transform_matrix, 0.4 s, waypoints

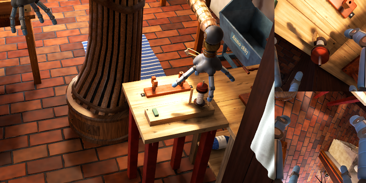R 570 44 329, 9 39 -92, 84 47 28, 195, tips 0 -110 179, 109 0 179, 0 109 179, -109 0 179. L 253 847 174, 0 0 -100, -67 -74 0, 169, tips 0 94 179, 146 0 158, 0 -94 179, -146 0 157. Camera 1533 1362 1312, -61 -43 -67, -60 80 4
right matrix: -0.535 0.840 0.087 0.570 0.796 0.467 0.386 0.044 0.284 0.276 -0.918 0.329; gripper: 0.195; thumb: 0.000 -0.110 0.179; index: 0.109 0.000 0.179; middle: 0.000 0.109 0.179; ring: -0.109 0.000 0.179
left matrix: 0.742 -0.671 0.001 0.253 -0.671 -0.742 -0.001 0.847 0.002 0.000 -1.000 0.174; gripper: 0.169; thumb: 0.000 0.094 0.179; index: 0.146 0.000 0.158; middle: 0.000 -0.094 0.179; ring: -0.146 0.000 0.157

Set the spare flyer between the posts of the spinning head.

right matrix: -0.533 0.841 0.088 0.570 0.797 0.464 0.386 0.044 0.284 0.276 -0.918 0.329
left matrix: 0.956 -0.217 0.195 0.251 -0.215 -0.976 -0.034 0.846 0.198 -0.009 -0.980 0.174; gripper: 0.143; thumb: 0.000 0.083 0.179; middle: 0.000 -0.077 0.179
